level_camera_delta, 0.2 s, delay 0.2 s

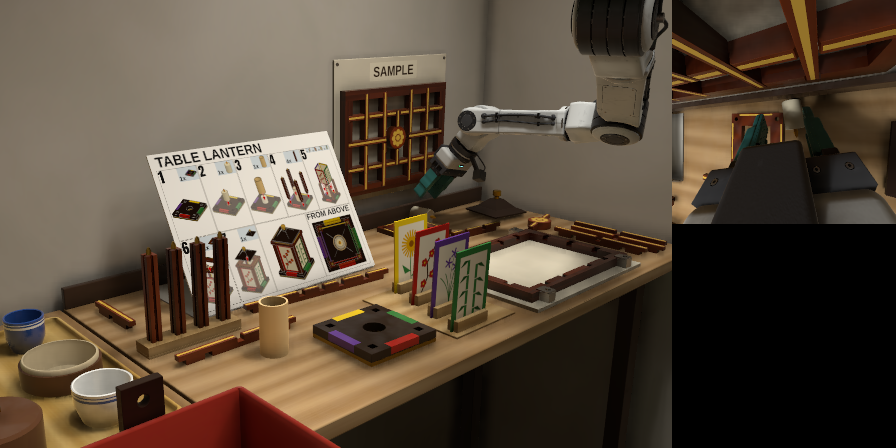R 227 430 1791, -55 80 25, 65 22 73, 52. Base. Camera 511, 0 28 96, 100 0 0

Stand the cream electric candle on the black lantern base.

R500537499499501500500
